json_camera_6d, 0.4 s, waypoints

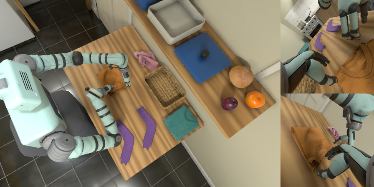R -226 -13 1177, -8 31 95, 67 -69 28, 44, tips 12 11 104, 18 67 105, 3 68 105. L -106 -83 1223, -11 25 96, -47 -86 17, 44, tips 13 -11 105, 18 -67 105, 3 -68 105. Base. Camera 1221, 8 -31 -95
{"right": {"position": [-0.226, -0.013, 1.177], "rotation": [-0.739, -0.657, 0.149, 0.669, -0.688, 0.282], "gripper": 0.044, "thumb": [0.012, 0.011, 0.104], "index": [0.018, 0.067, 0.105], "middle": [0.003, 0.068, 0.105]}, "left": {"position": [-0.106, -0.083, 1.223], "rotation": [-0.873, 0.437, -0.217, -0.474, -0.863, 0.172], "gripper": 0.044, "thumb": [0.013, -0.011, 0.105], "index": [0.018, -0.067, 0.105], "middle": [0.003, -0.068, 0.105]}, "base": [0.000, 0.000, 0.000]}

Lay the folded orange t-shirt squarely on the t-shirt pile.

{"right": {"position": [-0.228, -0.039, 1.215], "rotation": [-0.365, -0.892, 0.266, 0.928, -0.326, 0.181], "gripper": 0.046, "thumb": [0.013, 0.009, 0.104], "index": [0.018, 0.069, 0.105], "middle": [0.003, 0.069, 0.105]}, "left": {"position": [-0.118, -0.094, 1.248], "rotation": [-0.887, 0.413, -0.207, -0.444, -0.886, 0.136], "gripper": 0.046, "thumb": [0.013, -0.010, 0.105], "index": [0.018, -0.069, 0.105], "middle": [0.003, -0.069, 0.105]}, "base": [0.000, 0.000, 0.000]}
